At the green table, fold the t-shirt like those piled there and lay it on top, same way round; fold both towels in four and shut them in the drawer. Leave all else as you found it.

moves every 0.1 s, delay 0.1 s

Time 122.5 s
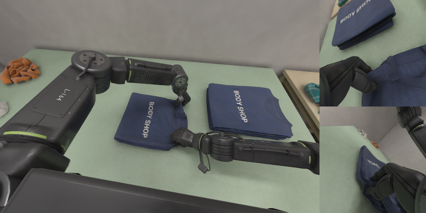C554 R516632298474595517418469548004t512527604i519545606m503542607r489539602l476540592e616577263 L524632345465593489411463472006t512477605i518458605m502458606r488459603l477460592e453557320 E509554

Ri496475487m501485492
hold
Rt506540477
Rt506541477i496475486
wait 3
R499500499 L499498499501500499500
R499497498498500499500e499494507 L499495499501500498500
R499494498498500498500e499491509 L498492500501500497500e495494501
R499491498498500497500 L498490500501500497500
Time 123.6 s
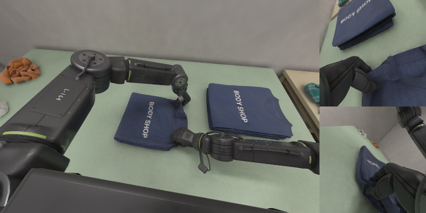C554 R516632298474595516418469549003t512527605i519544606m503542607r490539602l476540592e616576264 L524632345465593489411463472006t512477605i518458605m502458606r488459603l477460592e453557320 E509554

R499489499498500497500 L498488500501500497500
R498487499498500497500 L498487499501500497500
R498486500498500497500 L498486500501500497500
R498485499498500497500 L498485500501500497500
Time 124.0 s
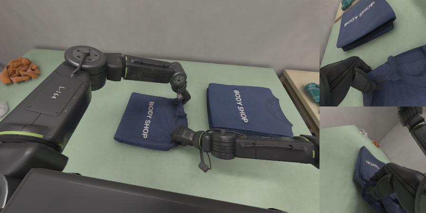C554 R516628298477596514417473549003t512527605i518544606m504542607r490539602l476540592e616573266 L524628345468594490410467472006t512477605i518458605m502458607r488459603l477460592e450554320 E509554

R498484499498501497500 L498484500501500496500
R498483499498501496500 L497483500501499495500
R498482499498501496500 L497482500502499494500
R498481499497501496500 L497481500502499494500
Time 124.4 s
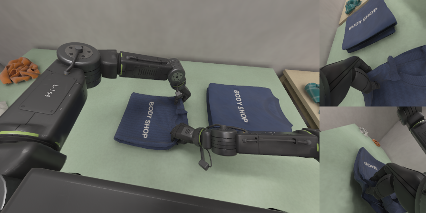C554 R515624298480597512417477550003t512527605i518544606m504542607r490539602l476540592e616569269 L524624345472596491409470471006t512477605i518458605m502458607r488459603l477460592e447552320 E509554

R498480499497502496500 L497479500502499494500
R497479499497502496500 L497478500502498495500
R497478499497501495500 L497477501502498495500
R497477500497501495500e496486511 L497476500502499494500e488488499
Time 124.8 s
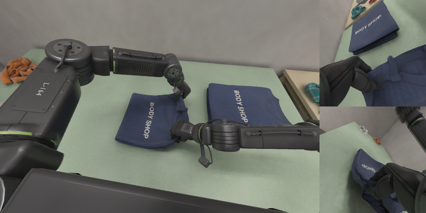C554 R515618298485598509417482552003t512527605i518543606m504542607r490539602l476540592e615564272 L523618345478597493408477470006t512476605i518458605m502458607r488459603l477460592e443550320 E509554

R497475500498501496500e494476513 L497475501502499494500
R496474500498501496500 L497474500502499494500
R496473501498501496500 L497473501502498494500
R496472501497501496500 L497472501501498494500
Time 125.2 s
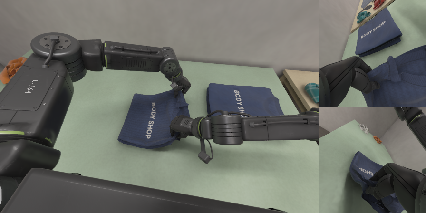C554 R515610298489599507417487554003t512527605i518543606m504542607r490539602l476540592e613558276 L523610346484599495407483468006t512476605i518458605m502458607r488459603l477460592e438546319 E509554

R496471501497502495500 L497471501501498494500
R496471500497501496500 L497471501502499495500
R497479499498501497500 L497478500
L498487499501500498500
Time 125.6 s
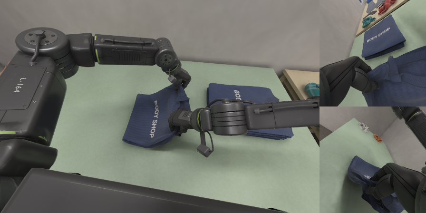C554 R514601298494600504417493555003t512527605i518543606m504541607r490539602l476540592e610549280 L522602346490599496407490466006t512476605i518458606m502458607r488459603l477460592e434543318 E509554

hold
hold
hold
hold
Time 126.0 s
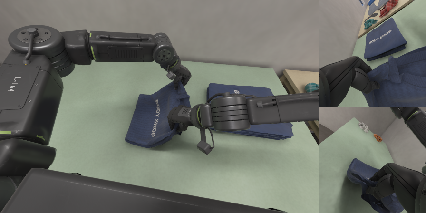C554 R513599298495600503417495556003t512527605i518543606m504541607r490538602l476540592e610547281 L522598346492600497406491466006t512476605i518458606m502458607r488459603l477460592e433542318 E509554

R499499499
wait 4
R495491499500500499500 L494491501501500499500
R490482500 L488482503501500498500
R485475502499499499500 L483475504
R482473503499499499500 L481473504501500498500e482490494
